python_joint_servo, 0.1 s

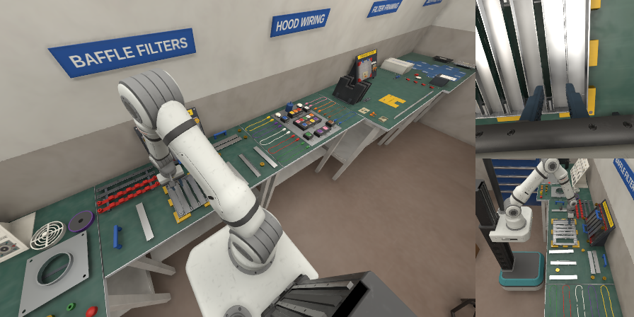R joints -17 40 117 0 24 17, 506 134 50, -1 0 -100, 1 100 0, 32. Torso joints 543. Base. Camera -12 108 769, 53 -36 -77, -56 -83 0
arm.servo_j([-0.292, 0.690, 2.039, 0.002, 0.420, 0.295])
arm.gripper.move(0.032)
torso.move(0.543)
base.move(0.000, 0.000, 0.000)

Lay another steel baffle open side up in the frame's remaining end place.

arm.servo_j([-0.217, 0.611, 2.106, 0.002, 0.432, 0.222])
